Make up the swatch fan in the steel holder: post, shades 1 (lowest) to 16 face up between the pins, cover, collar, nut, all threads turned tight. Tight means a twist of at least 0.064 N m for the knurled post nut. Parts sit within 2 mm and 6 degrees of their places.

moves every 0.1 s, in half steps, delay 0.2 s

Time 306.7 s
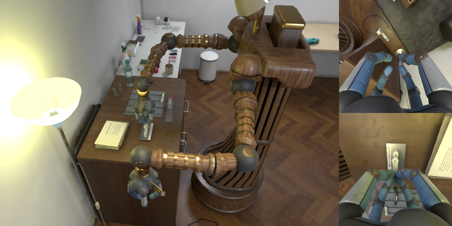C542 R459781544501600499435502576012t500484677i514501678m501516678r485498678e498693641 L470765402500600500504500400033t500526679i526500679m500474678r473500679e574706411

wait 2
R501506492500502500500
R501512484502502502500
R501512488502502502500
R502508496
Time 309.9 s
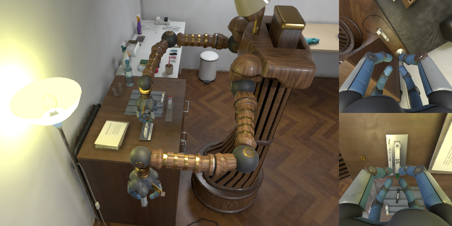C542 R463784556500600499437500577029t500476678i524500678m500524678r476500678e499692656 L470765402500600500504500400033t500526679i526500679m500474678r473500679e574706411

R530508598t500503499i495500498m500495498r505500498e521494587
R528506600t500499501i503500501m500502501r497500501e525496586
R526504600e529494584
R528508600e532496582
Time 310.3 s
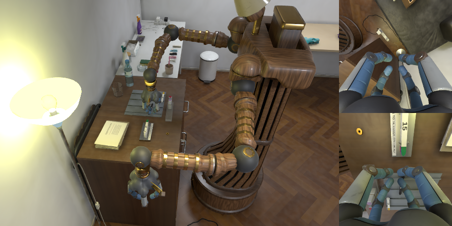C542 R468785575500600499437501577022t500479677i519500677m500520676r481500677e503690672 L470765402500600500504500400033t500526679i526500679m500474678r473500679e574707411

R528506600r498500501e534496576
R528506600e540494579
R528506598
R530506598502502500500
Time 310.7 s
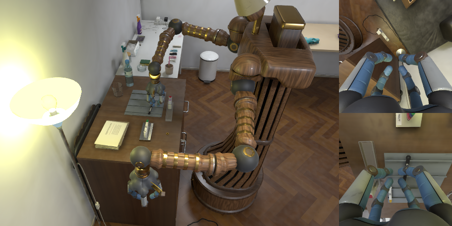C542 R474786597500600499437501577027t500477679i524500678m500524678r477500679e511688692 L470764402500600500504500400033t500526679i526500679m500474678r473500679e574706411

R528506598e549492568
R528508596e551492564
R522510579e544498553
R517514559
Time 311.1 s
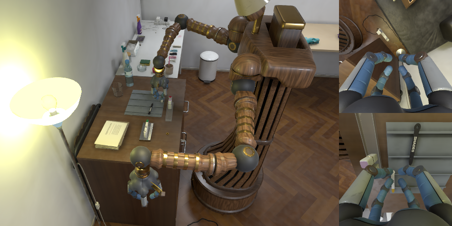C542 R480788619499600500437500578027t500477679i524500679m500524678r476500679e522687710 L470765402500600500504500400033t500526679i526500679m500474678r473500679e574706411

R511518537
R506518520
R503510508
hold
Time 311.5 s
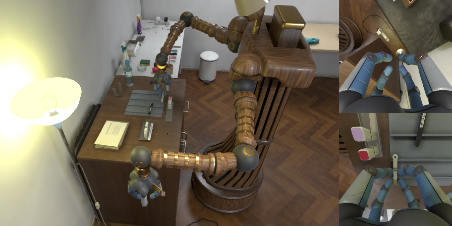C542 R484791632500600499437500578027t500477679i524500679m500524678r476500679e531688719 L470765402500600500504500400033t500526679i526500679m500474678r473500679e574706411

hold
hold
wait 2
R504516502
R504532502
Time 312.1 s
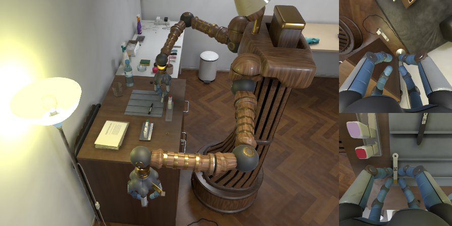C542 R484793633500600500437500578027t500477679i524500679m500524678r476500679e531688720 L470765402500600500504500400033t500526679i526500679m500474678r473500679e574706411

R502532502
R502522502
R502514500e491504491
R502510500e491500491
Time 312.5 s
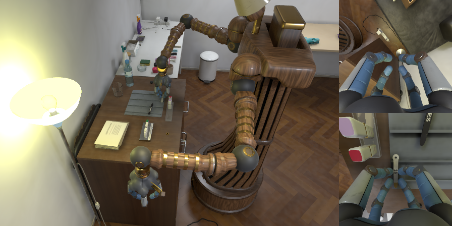C542 R484798633500600500437500578027t500477679i524500679m500524678r476500679e531692720 L470765402500600500504500400033t500526679i526500679m500474678r473500679e574706411

Re496506494
hold
hold
Rt500502500i498500500m500499501r503500500
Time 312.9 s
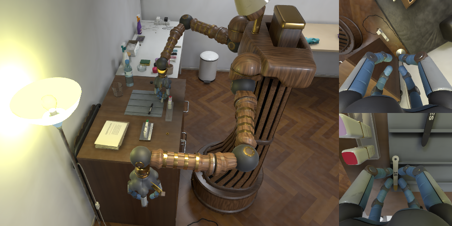C542 R484801633500600500437500578027t500477679i524500679m500524678r476500679e530693719 L470765402500600500504500400033t500526679i526500679m500474678r473500679e574707411

Rt500505500i496500500m500497501r505500500
Ri495500500m500496500r505500500
Rt500505500i495500500m500494500r505500500
Rt500499500i501500500m500494500r503500500
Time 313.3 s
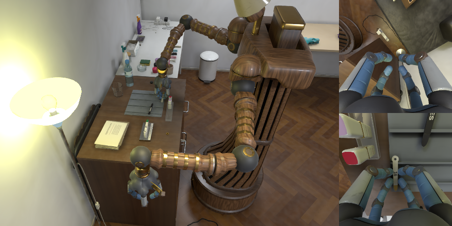C542 R484800633500600500437500578025t500479679i522500679m500523679r478500679e530693719 L470765402500600500504500400033t500526679i526500679m500474678r473500679e574707411

Rt500503498i496500497m499496497r504500497
Rt500505496i492500495m499493495r508500495
Rt500506497m499495496r507501496
Rm499495497r506501497
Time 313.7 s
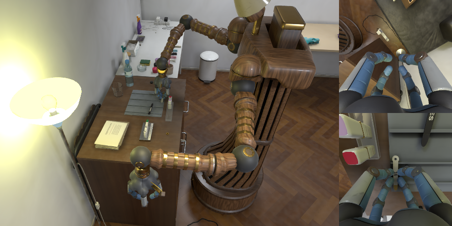C542 R484800633500600500437500578019t500481679i520500679m501519680r481499679e530693719 L470765402500600500504500400033t500526679i526500679m500474678r473500679e574707411

Ri494499497m499495497r506501497
Rt500502499
Ri494499498m499495498
hold
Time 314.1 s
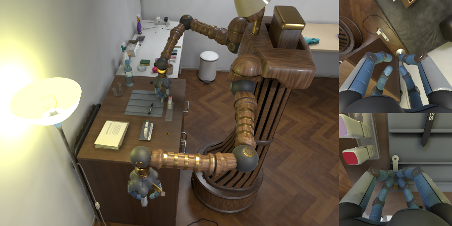C542 R484800633500600500437500578012t500485677i517501677m501516677r484499677e530693719 L470765402500600500504500400033t500526679i526500679m500474678r473500679e574707411

R502498502
R502488502
R502476502
R502458502
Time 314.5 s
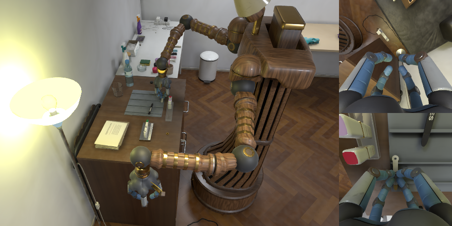C542 R484800633500600500437500578012t500485677i516501677m501516677r485499677e530693719 L470765402500600500504500400033t500526679i526500679m500474678r473500679e574707411

R502440500e502466498
R499428490e497454490
R496428474
R488444445
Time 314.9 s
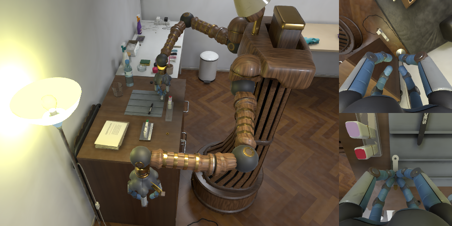C542 R484789632500600500437500578012t500485677i516501677m501516677r485499677e531685719 L470764402500600500504500400033t500526679i526500679m500474678r473500679e574707411

R477464418
R474486404500498498500e433504419
R474496402e435508413
R476498402e441512412
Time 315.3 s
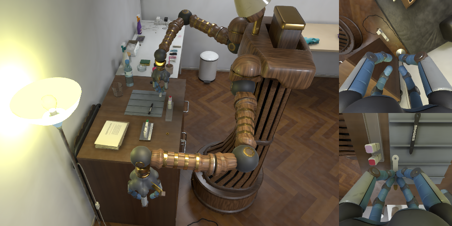C542 R481779621500600500437500578012t500485677i516501677m501516677r485499677e525682712 L471764402500600500504500400033t500526679i526500679m500474678r473500679e574707411

R476498402e447512412
R476498402e453512413
R474498402e457518411
R474500402e461520407
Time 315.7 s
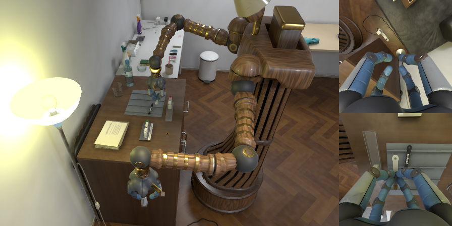C542 R474779599501600500437501577012t500485677i516501677m501516677r485499677e512684693 L470765402500600500504500400033t500526679i526500679m500474678r473500679e574707411

R474500402498498500500e467516406
R476498402e473514408
R476498402e476514402
R474498402498500502500e482516403
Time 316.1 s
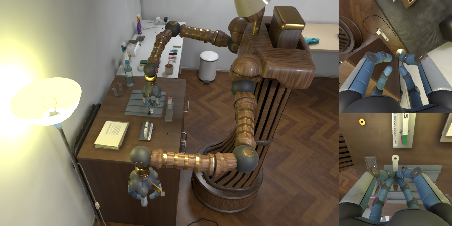C542 R468779576502600500436501577012t500485677i516501677m501516677r485499677e503687673 L470765402500600500504500400033t500526679i526500679m500474678r473500679e574707411

R477500408e486518403
R482502427498500502500e492516422
R488504449e495514442
R492508473e499514466
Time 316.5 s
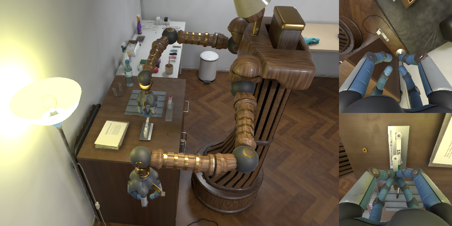C542 R462779554502600499436502577012t500485677i516501677m501516677r485499677e499690651 L470765402500600500504500400033t500526679i526500679m500474678r473500679e574707411

R497508484e500514480
Re499508486
R502498498498498502500
R502500502
